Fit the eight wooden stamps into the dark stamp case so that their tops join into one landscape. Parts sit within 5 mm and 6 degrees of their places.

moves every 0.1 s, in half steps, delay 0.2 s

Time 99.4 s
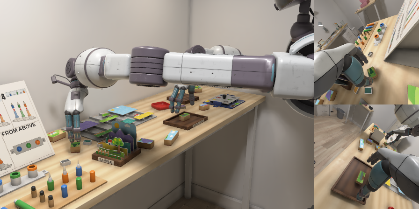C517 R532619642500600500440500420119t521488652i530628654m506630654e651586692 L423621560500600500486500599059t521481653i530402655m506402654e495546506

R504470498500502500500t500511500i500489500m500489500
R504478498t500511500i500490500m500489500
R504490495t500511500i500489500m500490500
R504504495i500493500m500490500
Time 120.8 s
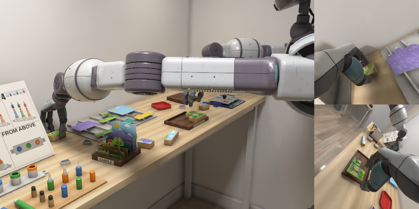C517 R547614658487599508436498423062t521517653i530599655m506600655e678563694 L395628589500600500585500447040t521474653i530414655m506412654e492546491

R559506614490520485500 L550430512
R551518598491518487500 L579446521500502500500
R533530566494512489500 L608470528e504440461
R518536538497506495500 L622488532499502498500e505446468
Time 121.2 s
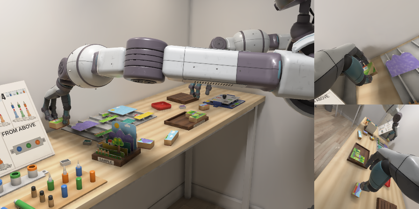C517 R559615680497600501426498433063t521516653i530599655m506599655e688547692 L405615591500600501585501447040t521474653i530414655m506413654e493535485

R507532512 L630500534499504498500e506454481
R502524504 L630504534e507462487
R499512498 L630500534e507466492
L633504532499502498500e506472499
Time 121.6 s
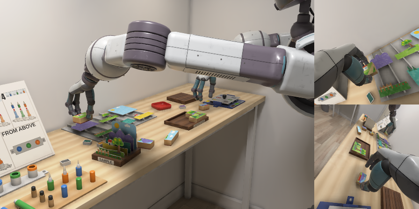C517 R561620685499600500424499435063t521516653i530599655m506599655e689546692 L429613597499600501584501445040t521474653i530414655m506413654e494525479

R498496501 L631494536499504498500e506474506
L633500535e505478513
L631500536e504482520
L629498537499502498500e504482525
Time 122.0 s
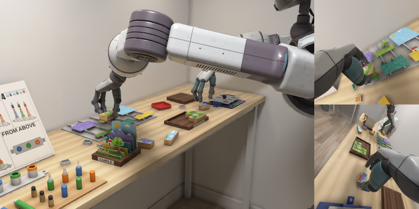C517 R562621684499600500424499435063t521516653i530599655m506599655e689547692 L456613604499600500583501444040t521474653i530414655m506413654e495520480

L630504534499504498500e505486534
L628500535e506484540
L630500534499504498500e507484546
L630500534e508486553
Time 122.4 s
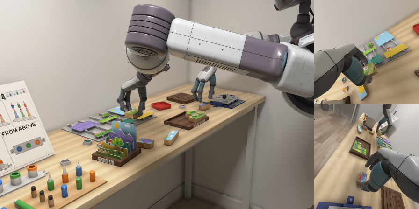C517 R561621684499600500424499435063t521516653i530599655m506599655e688547692 L482613611499600500582501443040t521474653i530414655m506413654e496517486

L630500534e509488559
L630500534500502500500e511492567
L630500534500504500500e515492574
L628502535e517494577
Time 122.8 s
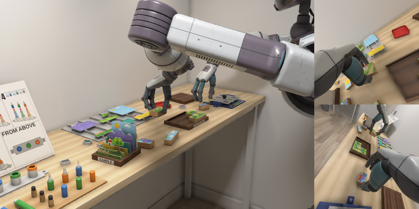C517 R561621684499600500424499435063t521516653i530599655m506599655e689547692 L508613617499600501581501442040t521474653i530414655m506413654e498515498

L617508532e519496576
L599516528499502498500e516508571
L567526518e510516552
L535530511e505520534
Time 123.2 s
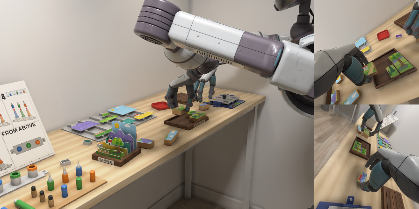C517 R562621684499600500424499435063t521516653i530599655m506599655e688547692 L532615623500600500580501440040t521474653i530414655m506413654e502514513

L513534500e500520516
L503522501
hold
L500504500
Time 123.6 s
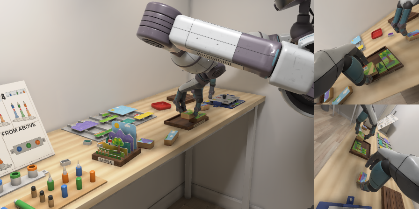C517 R561621684499600500424499435063t521516653i530599655m506599655e688547692 L536620625500600500580500440040t521474653i530414655m506413654e502518518

hold
hold
R500510500 L493500499501500502500
R501522502 L488502499
R501534502 L491504500501498502500
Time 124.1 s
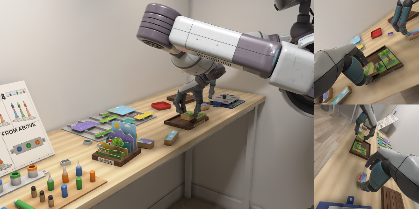C517 R561621684499600500424499435063t521516653i530599655m506599655e689547692 L536621625500600500580500440040t521474653i530414655m506413654e502518518

R501540502 L496508502
R500536500 L501512502
R500526500 L500516500
L501516502
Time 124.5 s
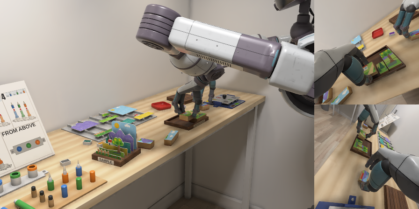C517 R562628685499600500424499435063t521516653i530599655m506599655e688550693 L535622625499600501580501440040t521474653i530414655m506413654e502520518

L503516505
R500500500 L505516504e501508511
L504518503e502506508
L502516499e500506504
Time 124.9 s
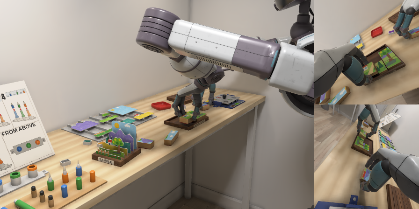C517 R562630685499600500424499435063t521516653i530599655m506599655e687550693 L535625625499600501580501440040t521474653i530414655m506413654e502522520

R501504497499500498500 L503516496e499508503
R498492501 L500498496e497498495
L505508488e498504496
L502502492
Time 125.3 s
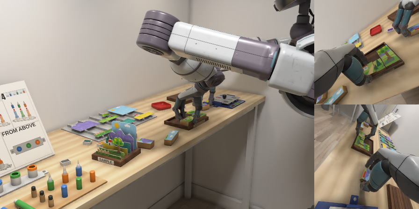C517 R561630685500600500424500435063t521516653i530599655m506599655e687551693 L535628625499600501580502440040t521474653i530414655m506413654e502523520

L503508496
hold
hold
hold
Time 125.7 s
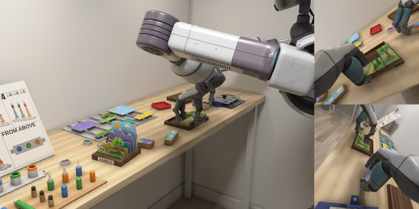C517 R562630685500600500424500435063t521516653i530599655m506599655e687550693 L536629624499600501580502440040t521474653i530414655m506413654e502523520

hold
Rt500505500i500497500m500496500 Lt500494499i500505499m500502500
Rt500507500i500495500m500495500 L500502500t501500500i500501500m500501500
Ri500495500m500495500 Lt500501500i500499500m500499500
Rt500504500i500495500m500495500 L500500500
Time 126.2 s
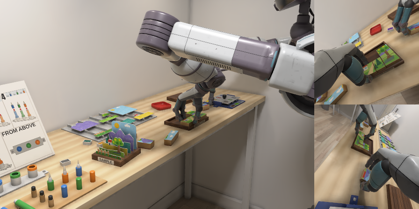C517 R562630685500600500424500435058t521519653i530598655m506597655e687551693 L536629624499600501580501440041t521474653i530414655m506412654e501523520

Rt500503500i500495500m500495500 L500498500t500501500i500499500m500498500
Rt500503500i500495500m500495500 L500494500i500499500m500498500
Rt500503500i500495500m500495500 L500482500t500505500i500494500m500495500
R500498500t500501500i500499500m500499500 L499466498t500508500i500489500m500492500
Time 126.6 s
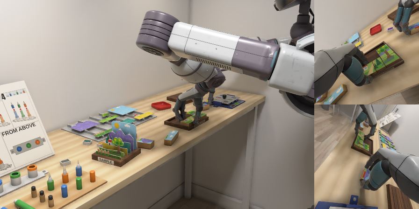C517 R562630685500600500424500435047t521524653i530592655m506591655e687551693 L536629624499600501580501440044t521476653i530412655m506411654e501523520

R500484500t500506499i500497499m500499499 L494446497i500490500m500491500e503460480
R499464498t501511498i500495499m500498499 L484434491500498500500t500504500e502454470
R496440493t501512498i500494499m500497499 L459438474500494500500e498454451
R490428481500498500500t501512498i500492499m500495499 L433456457500490500500
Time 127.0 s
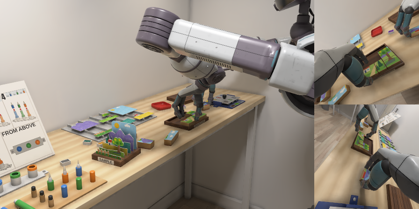C517 R562629685500600500424500435046t521524653i530590654m506590655e688549693 L535621624499600501580502440061t521483653i530401655m506402654e502517516

R473432453500494500500 L408478443499488498500
R453446425500492500500 L394490439499486498500e482494408
R439472399500488500500e438590511 L388500436499486498500e485498410
R432490387500486500500e416606509 L388500436500486500500e490500414
